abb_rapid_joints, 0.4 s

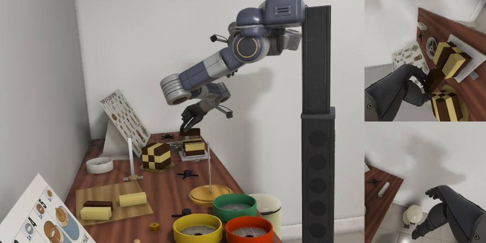R joints 97 93 -71 133 67 -106 104, 319 -406 346, 12 5 -99, 29 -96 -2, 96, tips 15 -12 123, 21 106 124, 4 106 125, -13 107 122, -28 104 102. L joints -2 63 -106 94 7 -85 37, 440 -74 141, 58 45 -68, -54 84 8, 23, tips 15 -28 124, 24 -67 125, 7 -67 125, -10 -41 59, -22 -41 54. Torso joints 669. Base. Camera -161 1474 515, 36 -91 -20, -93 -35 -7
T_ROB_R: MoveAbsJ [97.3,92.7,-71.5,132.9,67.1,-105.8,104.0], vmax, fine, tool0;
T_ROB_R: g_MoveTo 96.0;
T_ROB_R: Set_thumb [14.9,-12.1,123.1];
T_ROB_R: Set_index [21.1,105.6,124.2];
T_ROB_R: Set_middle [3.9,106.3,125.3];
T_ROB_R: Set_ring [-12.6,106.7,121.6];
T_ROB_R: Set_little [-28.2,104.4,102.2];
T_ROB_L: MoveAbsJ [-2.3,62.7,-105.7,93.9,7.1,-85.0,36.6], vmax, fine, tool0;
T_ROB_L: g_MoveTo 23.4;
T_ROB_L: Set_thumb [15.2,-28.4,124.2];
T_ROB_L: Set_index [23.8,-67.0,125.2];
T_ROB_L: Set_middle [6.5,-66.7,124.8];
T_ROB_L: Set_ring [-10.4,-41.4,59.3];
T_ROB_L: Set_little [-21.8,-41.2,53.5];
Set_torso [668.9];
Set_base [0.0,0.0,0.0];

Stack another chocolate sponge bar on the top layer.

T_ROB_R: MoveAbsJ [97.2,92.7,-71.6,132.9,67.0,-105.8,104.2], vmax, fine, tool0;
T_ROB_R: Set_thumb [14.9,-12.0,123.1];
T_ROB_L: MoveAbsJ [-8.9,60.8,-103.9,87.4,6.7,-83.6,38.0], vmax, fine, tool0;
T_ROB_L: g_MoveTo 8.7;
T_ROB_L: Set_thumb [15.0,-32.4,123.4];
T_ROB_L: Set_index [23.6,-65.9,124.7];
T_ROB_L: Set_middle [6.4,-64.6,124.6];
T_ROB_L: Set_ring [-10.5,-41.6,59.2];
T_ROB_L: Set_little [-21.4,-41.2,53.4];
Set_base [-0.1,0.1,0.0];
